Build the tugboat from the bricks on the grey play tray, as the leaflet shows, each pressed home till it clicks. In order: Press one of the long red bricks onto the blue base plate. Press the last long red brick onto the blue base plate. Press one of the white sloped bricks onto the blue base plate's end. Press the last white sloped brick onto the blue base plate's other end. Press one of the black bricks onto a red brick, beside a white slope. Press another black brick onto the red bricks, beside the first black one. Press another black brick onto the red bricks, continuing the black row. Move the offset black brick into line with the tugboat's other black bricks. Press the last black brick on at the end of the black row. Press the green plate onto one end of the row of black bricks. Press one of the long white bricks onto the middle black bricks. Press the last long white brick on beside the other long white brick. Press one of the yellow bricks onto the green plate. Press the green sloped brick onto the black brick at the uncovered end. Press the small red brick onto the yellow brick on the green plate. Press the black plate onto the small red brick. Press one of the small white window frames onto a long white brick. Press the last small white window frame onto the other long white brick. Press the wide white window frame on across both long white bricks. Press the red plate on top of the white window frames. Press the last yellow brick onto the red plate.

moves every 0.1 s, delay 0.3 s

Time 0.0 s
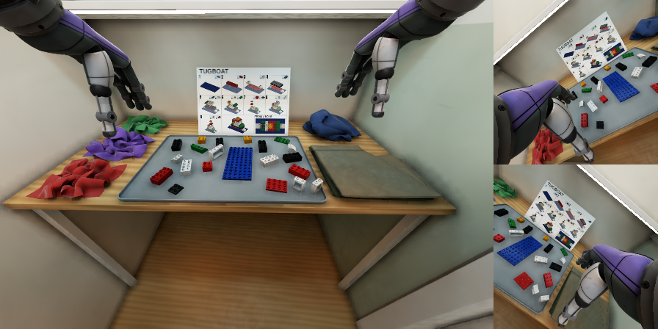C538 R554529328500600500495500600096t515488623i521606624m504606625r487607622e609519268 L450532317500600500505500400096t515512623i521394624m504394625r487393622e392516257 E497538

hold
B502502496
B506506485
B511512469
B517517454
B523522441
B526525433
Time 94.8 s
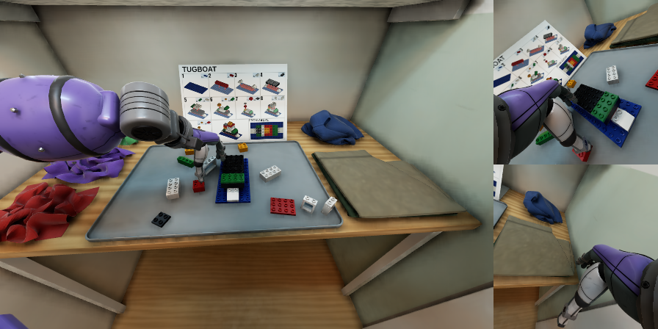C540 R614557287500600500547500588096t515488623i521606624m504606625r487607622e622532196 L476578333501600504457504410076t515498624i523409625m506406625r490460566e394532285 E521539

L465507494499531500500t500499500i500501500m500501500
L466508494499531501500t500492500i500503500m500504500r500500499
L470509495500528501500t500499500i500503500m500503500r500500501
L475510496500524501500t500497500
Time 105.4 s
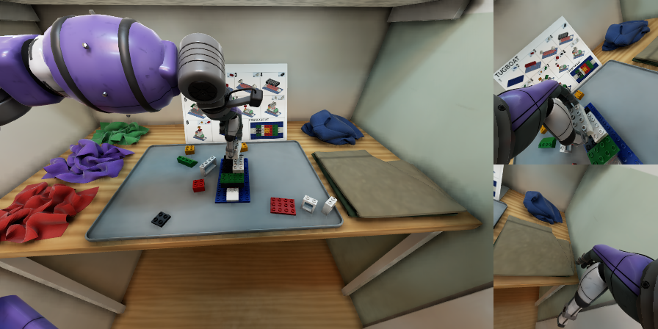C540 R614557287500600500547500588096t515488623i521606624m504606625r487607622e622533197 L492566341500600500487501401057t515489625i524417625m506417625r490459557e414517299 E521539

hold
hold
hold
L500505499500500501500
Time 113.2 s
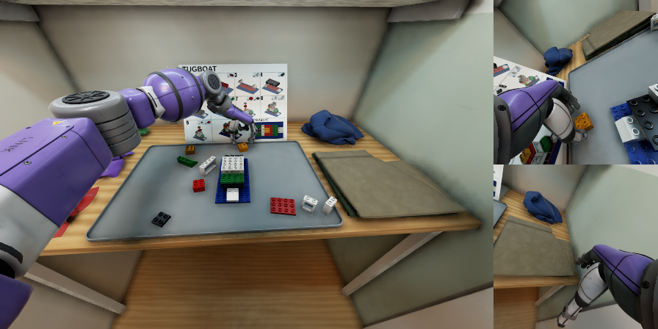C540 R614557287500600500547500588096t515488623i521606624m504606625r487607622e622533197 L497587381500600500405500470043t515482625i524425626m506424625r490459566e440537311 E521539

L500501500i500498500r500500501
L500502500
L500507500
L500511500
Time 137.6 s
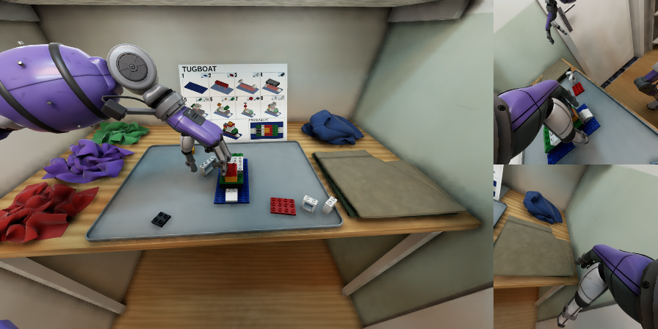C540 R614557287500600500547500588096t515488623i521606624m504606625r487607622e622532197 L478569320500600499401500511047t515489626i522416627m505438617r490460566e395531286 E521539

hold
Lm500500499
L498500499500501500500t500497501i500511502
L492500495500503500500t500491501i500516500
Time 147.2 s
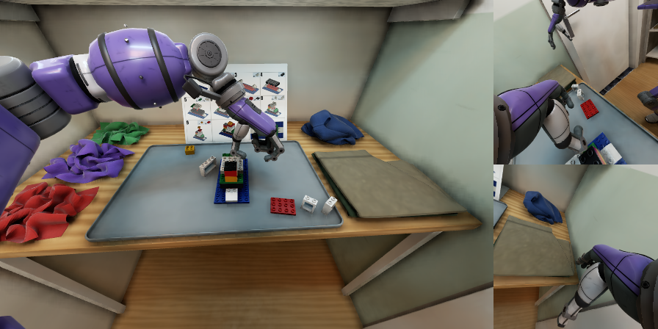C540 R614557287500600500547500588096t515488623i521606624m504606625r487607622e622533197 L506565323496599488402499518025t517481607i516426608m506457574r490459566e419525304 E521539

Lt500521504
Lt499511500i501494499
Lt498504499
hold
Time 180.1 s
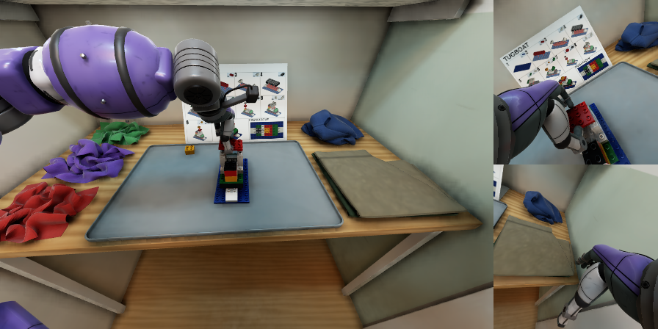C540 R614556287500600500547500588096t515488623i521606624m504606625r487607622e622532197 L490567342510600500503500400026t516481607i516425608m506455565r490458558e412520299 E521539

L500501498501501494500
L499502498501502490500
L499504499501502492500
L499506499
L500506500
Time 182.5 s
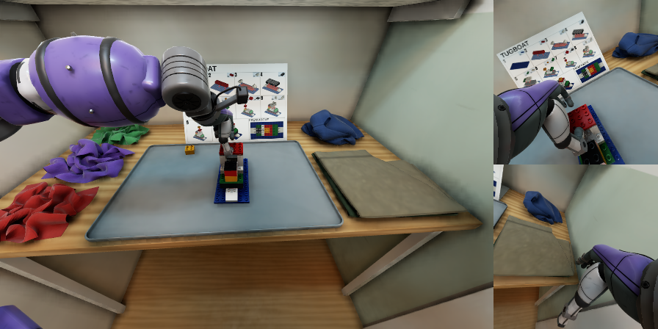C540 R614556287500600500547500588096t515488623i521606624m504606625r487607622e622532197 L491567342518598501501501400031t516484609i517421609m506455563r490458557e409523297 E521539

L500505508
L500509503501500502500m500500503
L500511500r500500501
L500513500
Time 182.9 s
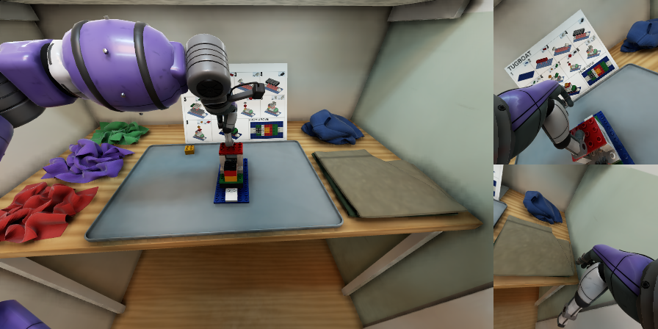C540 R614556287500600500547500588096t515488623i521606624m504606625r487607622e622532197 L490565350501600505503505400035t515487610i515419612m506457571r490459564e417518301 E521539

L500517500
L499521501
L499520501t500502503
Lt501503504
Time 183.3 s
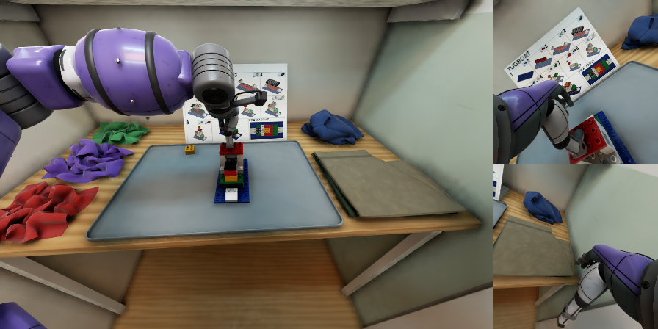C540 R614556287500600500547500588096t515488623i521606624m504606625r487607622e622533197 L491568351500600506502506400033t515486609i515419612m506457574r490460566e418520302 E521539

hold
Lt501504505
Lt502505505
Lt502505506
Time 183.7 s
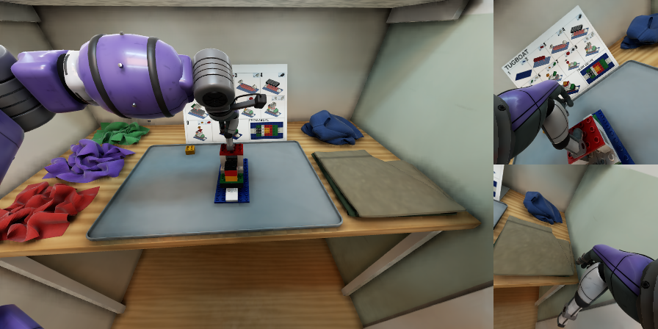C539 R614556287500600500547500588096t515488623i521606624m504606625r487607622e622533197 L491569351501600505502505400032t514485607i515419612m506457574r490460566e418521303 E521539

L498516501
L499506501t502505507
L499496501t501505506e500495499
L498490501t501506505e500492498
L495488502
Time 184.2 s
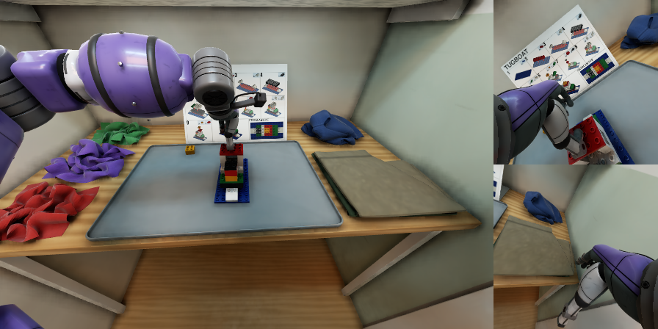C540 R614556287500600500547500588096t515488623i521606624m504606625r487607622e622533197 L491569351501600505502505400033t515486608i515419612m506457574r490460566e418521303 E521539

L484489508501498500500t500500499
L475493515500497500500t499497497
L472501517499497500500t499496497
L477508514499498500500t499498498
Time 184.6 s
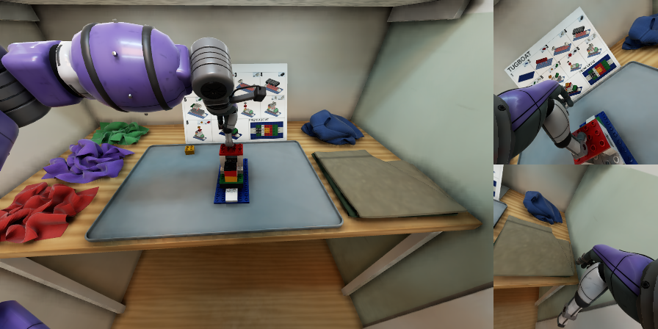C540 R614557287500600500547500588096t515488623i521606624m504606625r487607622e622533197 L490566351500600505503505400038t516491614i515419612m506457574r490460566e417518301 E521539

L484512509
L492512504500499500500t500500499
L497508501
L500503500
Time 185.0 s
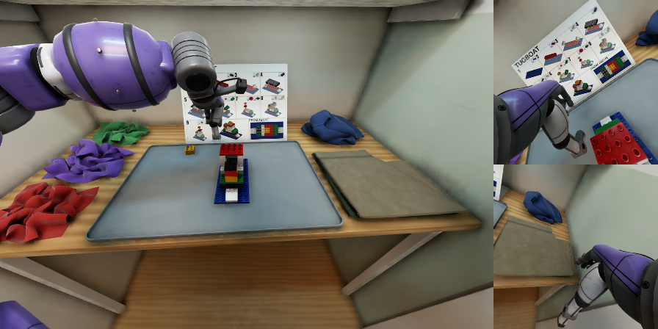C540 R614557287500600500547500588096t515488623i521606624m504606625r487607622e622533197 L481565357500600504506504400035t515488612i515419612m506457574r490460566e412521299 E521539

hold
hold
Lt500501501i500499502m500500501
Lt501504507i501494508m499499512
Lt502512512i503485512m498485534
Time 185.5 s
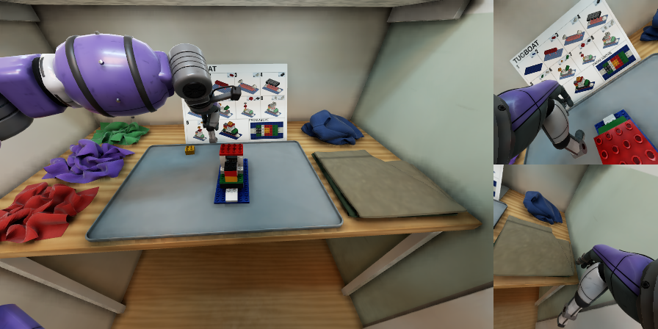C540 R614557287500600500547500588096t515488623i521606624m504606625r487607622e622533197 L477569358500600504507504400034t515487610i515419612m506457574r490460566e411522298 E521539

Lt500519511i507480510m499463546
Lt498519505i506484504m501443536
Lt501513501i505493500m502458517
Lt500506500i503498500m501473502
Lt500502500m500488499
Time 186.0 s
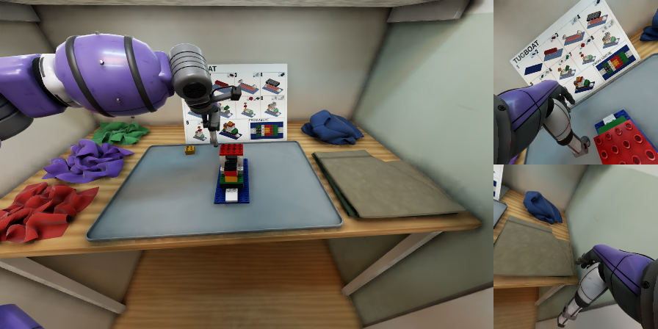C540 R614557287500600500547500588096t515488623i521606624m504606625r487607622e622533197 L477569358500600504507504400062t517499622i518402624m505443609r490460566e411522298 E521539

Lm500493499
L499500500t499494501i500506501m500502500
L493500504t499488501i500511501m500510500
L486500509500499500500t500488501i500514501m500512500e493499495
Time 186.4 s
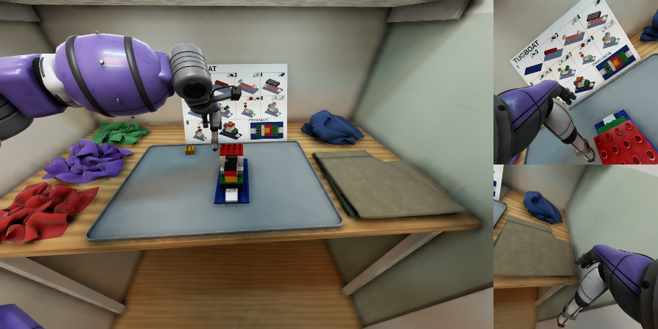C540 R614557287500600500547500588096t515488623i521606624m504606625r487607622e622533197 L478569358500600504507504400096t516512623i524394624m506396626r490460566e411522298 E521539

L473506516499497500500t500487500i500512500m500512500e488502492
L463513522498496499500t500488500i500511500m500512500
L457521525498496499500t500487500i500511500m500512500
L456525525499496500500t500487500i500511500m500512500
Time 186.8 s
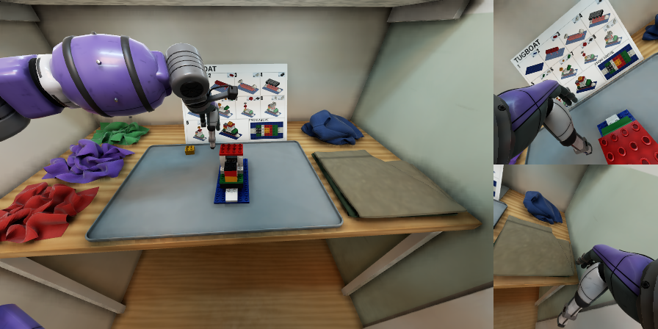C540 R614557287500600500547500588096t515488623i521606624m504606625r487607622e622533197 L475569360499600504508504400082t515502624i524406626m506403625r490460566e410522297 E521539

L460525523499496500500t500495500i500506500
L468522519499497500500t500494499m500503499
L477519513500497500500t500501500i500502500m500502500e497504499
L486515507500498500500t500497500i500504500m500504500
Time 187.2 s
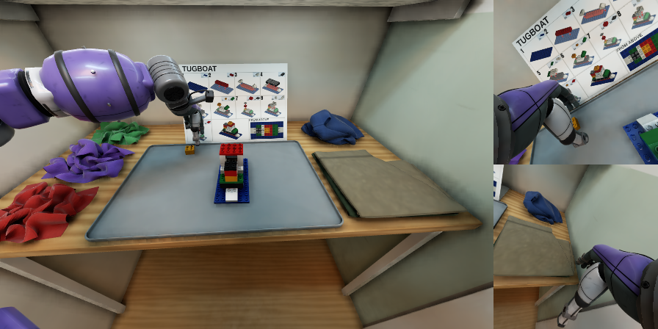C540 R614556287500600500547500588096t515488623i521606624m504606625r487607622e622532197 L458576369500600501513501401052t515486624i524420626m506418625r490460566e404527294 E521539

L493509504t500495500m500504500
Lt500499500m500501500
Lt500497500i500503500m500502500
Lt500501500i500500499m500501500
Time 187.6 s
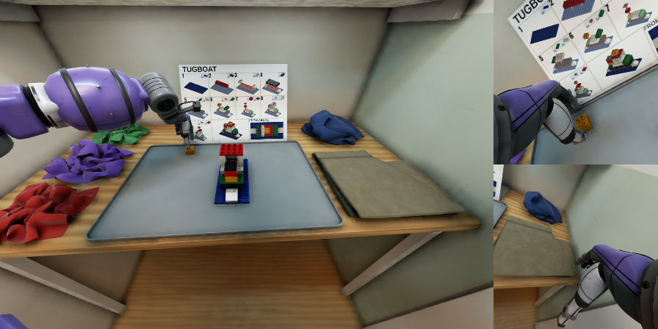C540 R614557287500600500547500588096t515488623i521606624m504606625r487607622e622533197 L448584375500600500517500401044t515483624i524424626m506423625r490460566e403530293 E521539

Li500499500
L500504500
L500508500
L500513501
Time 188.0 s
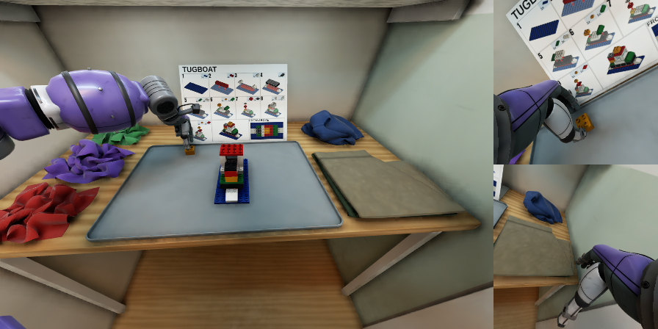C540 R614557287500600500547500588096t515488623i521606624m504606625r487607622e622533197 L447586376500600500517500401038t515480624i524427625m506426625r490460566e403530293 E521539

L500514501
L500510500
hold
hold
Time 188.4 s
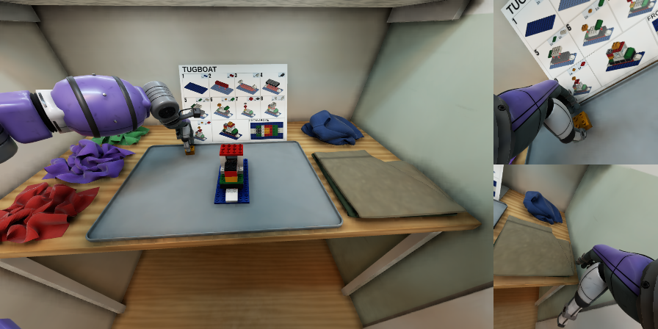C540 R614557287500600500547500588096t515488623i521606624m504606625r487607622e622533197 L447588376500600500517500401040t515481624i524426626m506426625r490460566e403531294 E521539

L500500500t500498500i500503500m500502500
L500501500t500496500i500506500m500505500
Lt500496500
Lt500496500i500506500m500505500
Lt500496500i500506500m500505500
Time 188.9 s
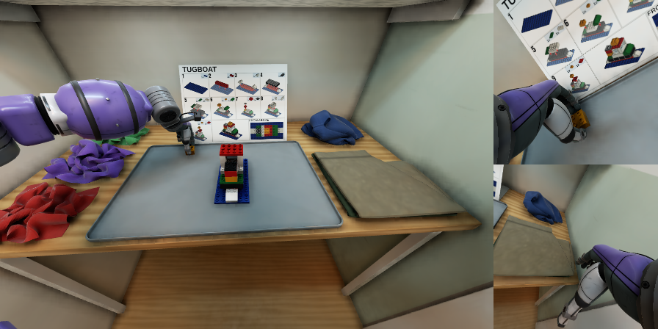C540 R614557287500600500547500588096t515488623i521606624m504606625r487607622e622533197 L447591376500600500517500401039t515480624i524426626m506427625r490460566e403532294 E521539

L500499500t500501500i500506500m500505500
L502491498500501500500t500493499i499504499m500503499
L505480495t502476493i498510496m500509496r500500498
L515469487500502500500t504460485i497516494m500514493r500500497
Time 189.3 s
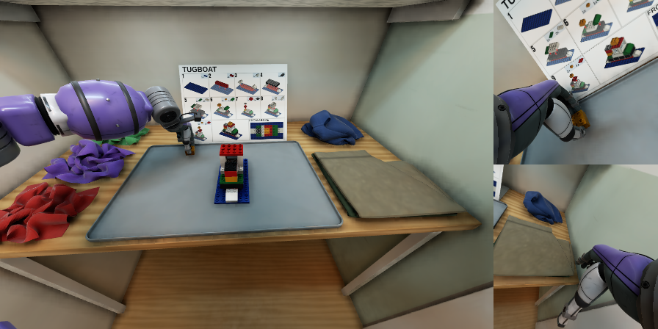C540 R614557287500600500547500588096t515488623i521606624m504606625r487607622e622533197 L447591376500600500517500401029t515477624i524433626m506432625r490460566e403532294 E521539

L527463478500502500500t505459482i497519492m499517491
L536459471500503500500t505460482i497522492m499519491r500500497e504482500
L541460467500504500500i498522492r500500497
L544462463499504500500
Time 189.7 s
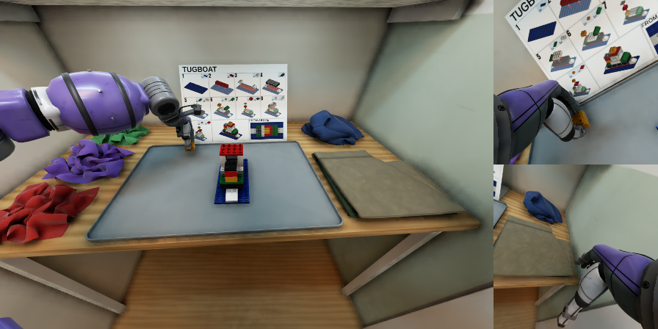C540 R614557287500600500547500588096t515488623i521606624m504606625r487607622e622533197 L450584373500600500516500401026t515475624i523434625m506434625r490460564e402530293 E521539

L546465462499504500500r500500497
L545470462499504501500e518480509
L547474461499505500500r500499497e522482511
L541485466499504500500e524491513
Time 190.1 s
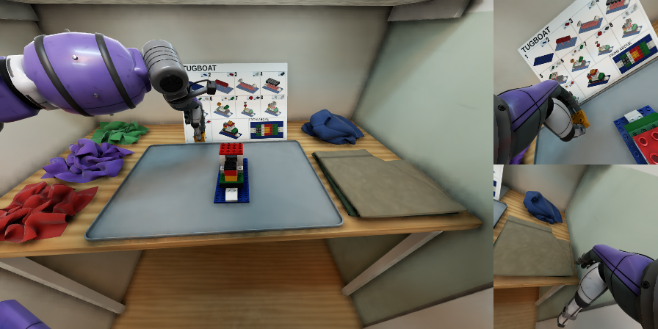C540 R614556287500600500547500588096t515488623i521606624m504606625r487607622e622532197 L466566360501600501511501401025t516474624i524434625m506434625r490460561e405523294 E521539

L535496472499503500500
L523507481499502500500r500499499
L511513491
L503511497
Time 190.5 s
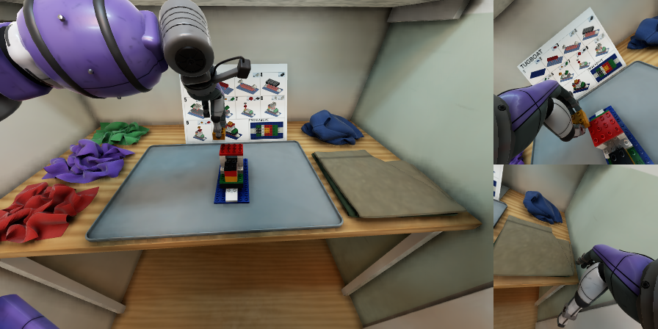C540 R614557287500600500547500588096t515488623i521606624m504606625r487607622e622533197 L484557345500600501505501400025t516474624i524434625m507434625r490459557e413517298 E521539

hold
hold
hold
L500502501
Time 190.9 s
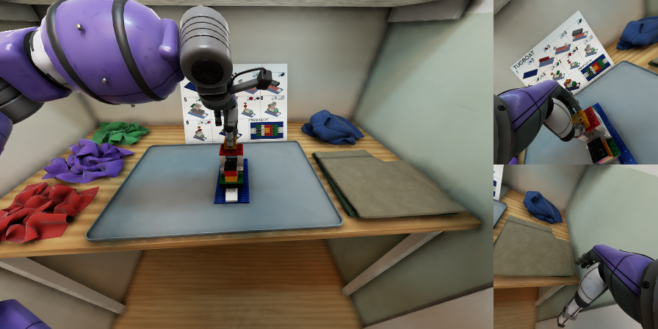C540 R614557287500600500547500588096t515488623i521606624m504606625r487607622e622533197 L491560340500600500503500400025t516474624i524434625m507434625r490458556e417518301 E521539

L500505502500499499500
L500507501
L499506500
hold
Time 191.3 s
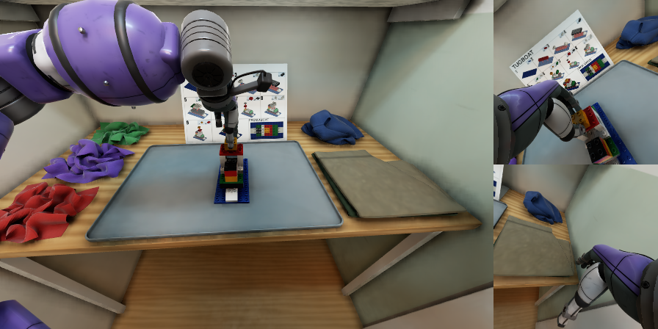C540 R614557287500600500547500588096t515488623i521606624m504606625r487607622e622533197 L491561340500600500503500400025t516474624i524434625m507434625r490458556e417518301 E521539

L500501500
hold
L500501500
hold
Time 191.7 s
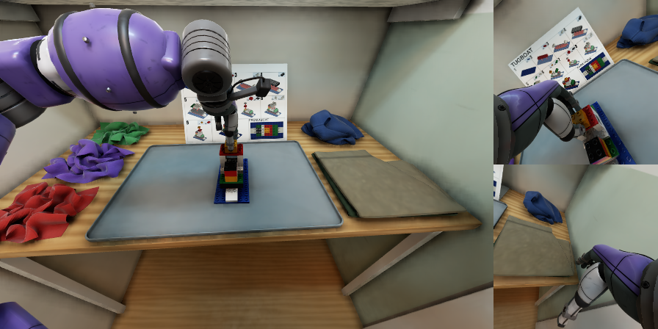C540 R614557287500600500547500588096t515488623i521606624m504606625r487607622e622533197 L491563340501600500504500400025t516474624i524434625m507434625r490458556e416519301 E521539

hold
L500504500
L500508500
L500512500
L500515500
L500513500
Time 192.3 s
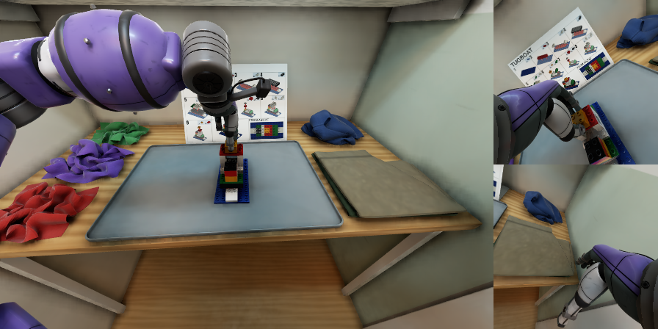C540 R614557287500600500547500588096t515488623i521606624m504606625r487607622e622533197 L491563340501600500504500400025t516474624i524434625m507434625r490458556e417519301 E521539

hold
hold
L500506500t502478494i498511497m499510497
L500500500t500499500i500500501m500500501
L500500500t500501500i500499500m500499500
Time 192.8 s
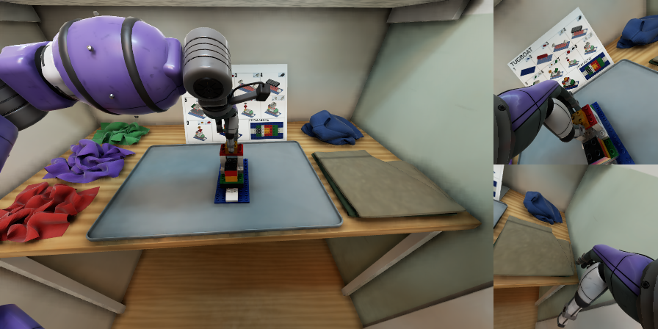C540 R614557287500600500547500588096t515488623i521606624m504606625r487607622e622533197 L491564341502600501504501400025t515474624i524435625m507434624r490458556e416520302 E521539

L500499500t500501500i500499500m500499500
L500491499t500501499i500498499m500498499e499493498
L496481500500501500500t500502500i500498500m500498500
L481474503500508500500t500507500i500492500m500492500r500501504
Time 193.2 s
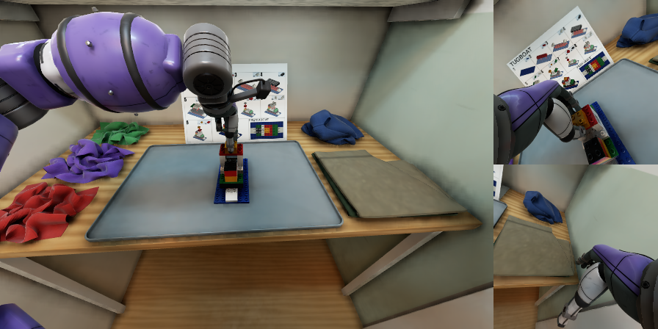C540 R614557287500600500547500588096t515488623i521606624m504606625r487607622e622533196 L491564340501600500504500400029t515477624i524433626m506433625r490458556e417520301 E521539

L463473506500515500500t500511500i500487500m500486500r500501505
L449475508500521500500t500515500i500484499m500483500r500501505
L444479509500523500500t500516500i500483499m500482500r500501505
L448485508501521500500t500513500i500487500m500487500r500501504
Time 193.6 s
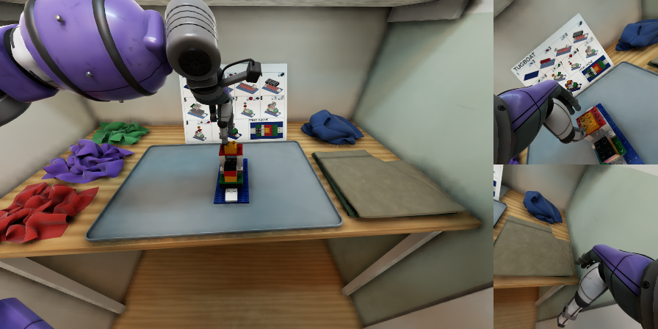C540 R614557287500600500547500588096t515488623i521606624m504606625r487607622e622533197 L486556341501600500497500400039t515481624i524427626m506427625r490458558e413518299 E521539

L457491507501518501500m500493500r500501503
L469498505500513501500r500500502
L480502504500509501500
L490503502
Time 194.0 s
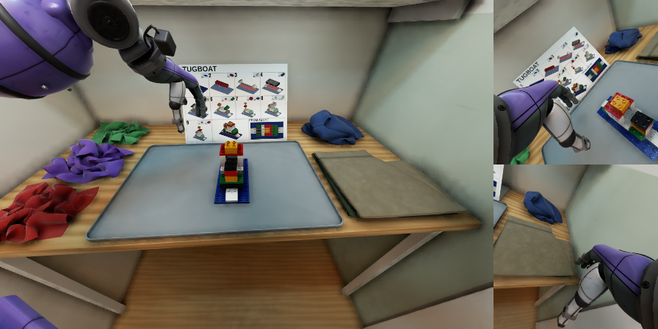C540 R614557287500600500547500588096t515488623i521606624m504606625r487607622e622533197 L464548344501600500467501406077t515499624i524407625m506406625r490460565e396524285 E521539

L497502500500501500500
hold
hold
hold
